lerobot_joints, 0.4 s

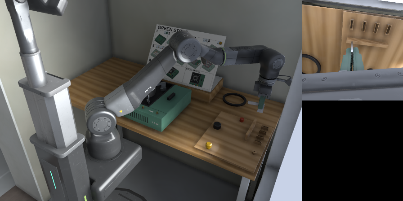R joints 43 60 34 0 86 36, 535 -528 134, 1 0 -100, -98 -19 -1, 3. Torso joints 374. Base. Camera -581 -654 829, 71 45 -55, 53 -85 -1
{"j1.pos": 42.8, "j2.pos": 60.0, "j3.pos": 33.6, "j4.pos": 0.3, "j5.pos": 86.0, "j6.pos": 36.3, "grip.pos": 3, "t1.pos": 373.8, "forward.pos": 0.0, "left.pos": 0.0, "turn_left.pos": 0.0}

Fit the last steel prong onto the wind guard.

{"j1.pos": 37.2, "j2.pos": 45.9, "j3.pos": 56.4, "j4.pos": 0.0, "j5.pos": 77.8, "j6.pos": 8.1, "grip.pos": 0, "t1.pos": 373.8, "forward.pos": 0.0, "left.pos": 0.0, "turn_left.pos": 0.0}
